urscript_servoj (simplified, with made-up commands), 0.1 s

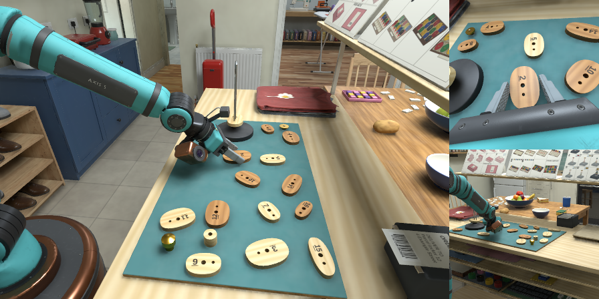R joints -8 3 118 13 12 165, 790 107 27, 72 14 -68, 19 -98 0, 61. Camera 717 -580 461, 5 85 -52, 100 -5 0
servoj([-0.1327, 0.0591, 2.0626, 0.2236, 0.2027, 2.8810])
rq_move(113)

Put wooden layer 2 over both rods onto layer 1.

rq_move(143)
